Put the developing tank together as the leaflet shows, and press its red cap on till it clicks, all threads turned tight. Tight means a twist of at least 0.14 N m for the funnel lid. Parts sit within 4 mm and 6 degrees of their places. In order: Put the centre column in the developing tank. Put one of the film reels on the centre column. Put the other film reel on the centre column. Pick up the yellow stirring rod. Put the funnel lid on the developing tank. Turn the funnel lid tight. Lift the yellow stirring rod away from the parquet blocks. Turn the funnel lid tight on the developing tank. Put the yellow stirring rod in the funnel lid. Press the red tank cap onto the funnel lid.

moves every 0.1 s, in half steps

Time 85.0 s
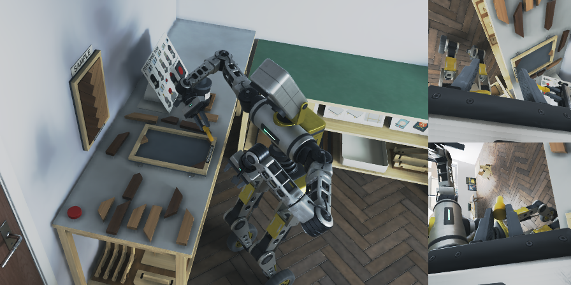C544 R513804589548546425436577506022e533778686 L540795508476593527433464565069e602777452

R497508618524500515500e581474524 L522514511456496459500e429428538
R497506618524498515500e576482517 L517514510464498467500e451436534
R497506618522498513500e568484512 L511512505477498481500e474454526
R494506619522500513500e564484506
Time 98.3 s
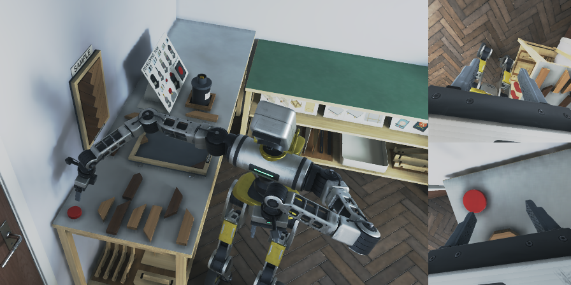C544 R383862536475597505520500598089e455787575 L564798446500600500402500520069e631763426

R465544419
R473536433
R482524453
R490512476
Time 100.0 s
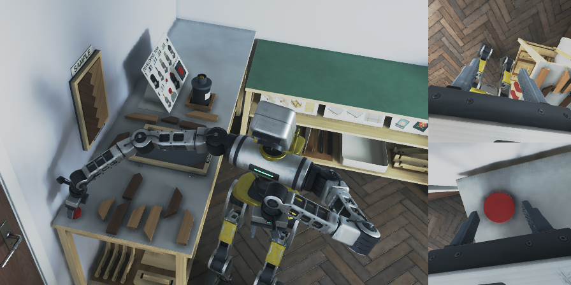C544 R377875524475597505519500598077e451795553 L564798446500600500402500520069e631763426

R494530501
R494524501
R496514502
hold
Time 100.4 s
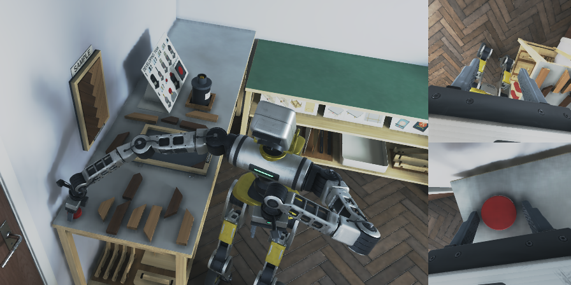C544 R376879524475597505519500598077e451799549 L564798446500600500402500520069e631763426

R500500500
R500500500500500500474
hold
hold
hold
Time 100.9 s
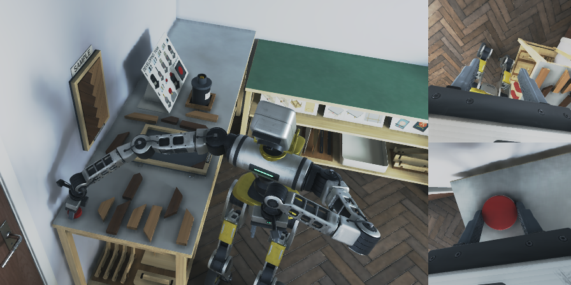C544 R376879524475597505519500598058e451799549 L564798446500600500402500520069e631763426

R500496500
R500470500
R504440498
R525424493500506500500
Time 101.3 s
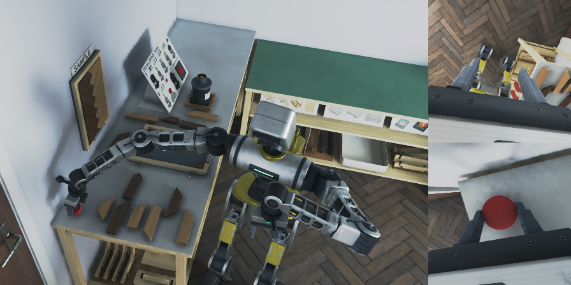C544 R377871524474597505520500598058e451795552 L564798446500600500402500520069e631763426

R550424485499510498500
R576440478499514498500
R595458472499518498500
R604470468499520498500
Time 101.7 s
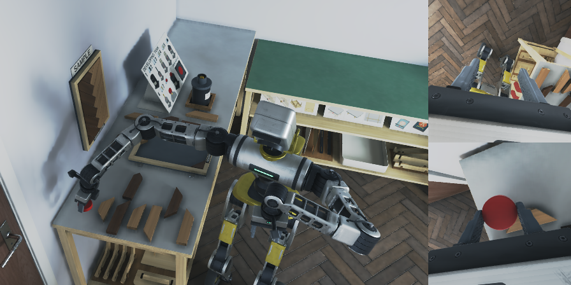C544 R394859519475597507531501595058e452788566 L564798446500600500402500520069e631763426

R606472467501520497500
R608472466501520497500
R608472466501520497500
R606474469501520497500
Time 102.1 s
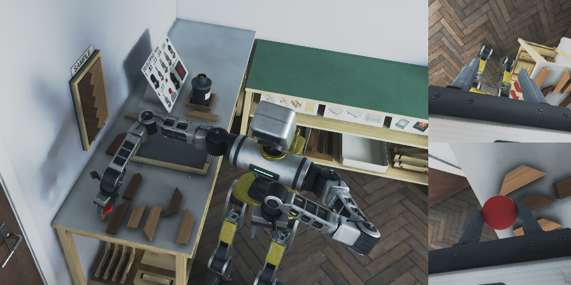C544 R416853512477597511544500590058e454786572 L564798446500600500402500520069e631763426

R606474469499522498500
R608474466499522498500
R608472466502520499500
R606472467502520499500e489494465 Le498500501
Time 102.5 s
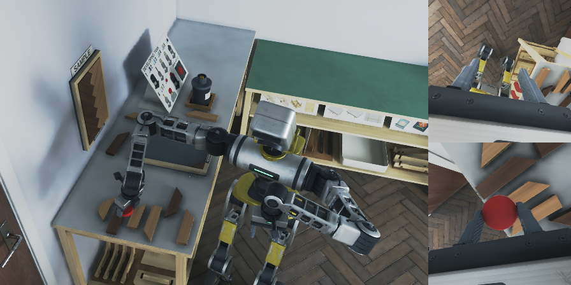C544 R439847505478597514557501582058e453786570 L564798446500600500402500520069e631763426

R602474469501520497500
R585478474501516497500
R564486481502512499500
R535492489
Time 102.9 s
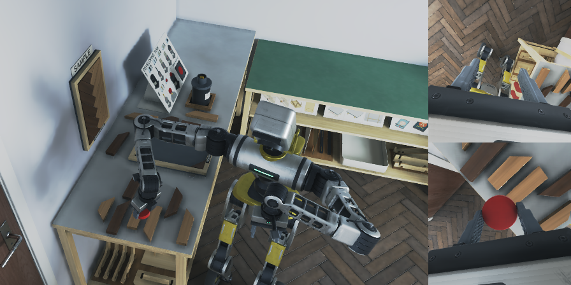C544 R455843501480596517566500576058e451785563 L564798446500600500402500520069e631763426

R514498496
hold
hold
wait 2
B499500498
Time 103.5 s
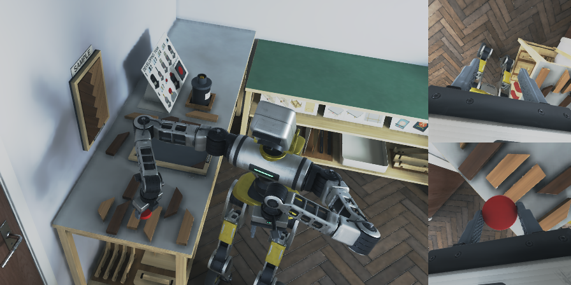C544 R455843500480597517566500575058e451785562 L564798446500600500402500520069e631763426

B499500491
B500500479
L498500501 B500500467
R498500501 B500500457
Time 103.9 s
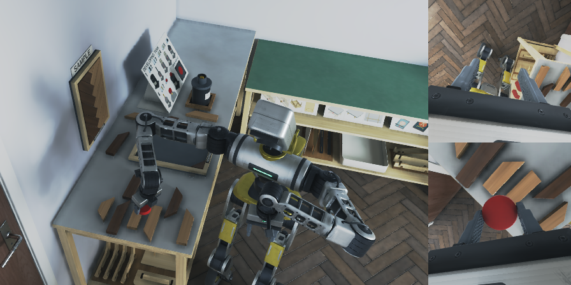C544 R454843508481597518570500572058e453785569 L559798447500600500403500525069e625763424

R499500503 B500500447
B500500438
L498500501 B500500431
R499500503500502500500 B500500427
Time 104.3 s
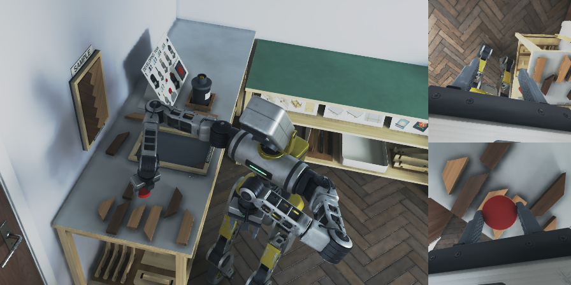C544 R451843530485597521581500558058e462785591 L544798452500600500409500542069e605763417

B500500423
B500500421
B500500421
B500500422
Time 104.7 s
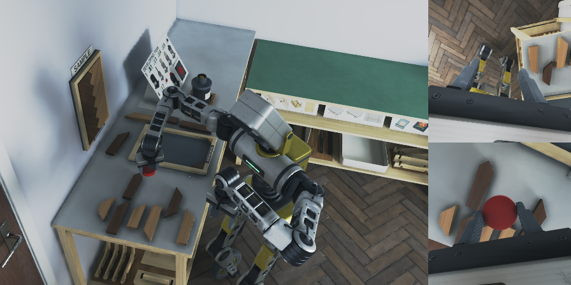C544 R454843561490597524593500537058e478785617 L526798462500600500421500562069e577763415

B500500426
B500500431
B500500439
B500500447
